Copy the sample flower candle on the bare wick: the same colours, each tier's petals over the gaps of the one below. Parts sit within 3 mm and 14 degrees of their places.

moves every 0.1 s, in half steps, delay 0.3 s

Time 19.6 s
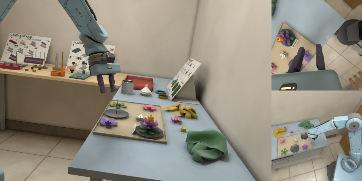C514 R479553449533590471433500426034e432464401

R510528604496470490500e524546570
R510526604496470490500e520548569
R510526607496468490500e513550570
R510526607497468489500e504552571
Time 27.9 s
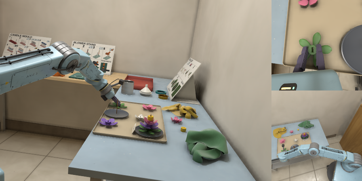C514 R489593544570571511515500401024e435528464

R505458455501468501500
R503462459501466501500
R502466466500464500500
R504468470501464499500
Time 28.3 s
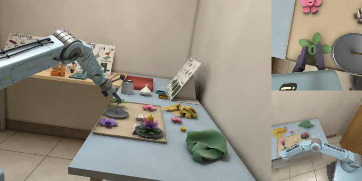C514 R489584538568570521529500404025e442511453

R504474473501464499500
R504476476503464497500
R502480480503464497500e529476447
R503480483503464497500e530482449
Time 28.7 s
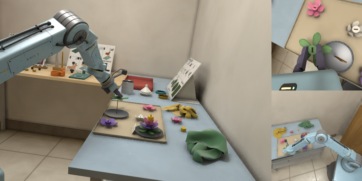C514 R490577530560570539554501416024e447499440

R503482483504464496500
R501484484506464497500
R501486484504464499500
R503488486504464499500
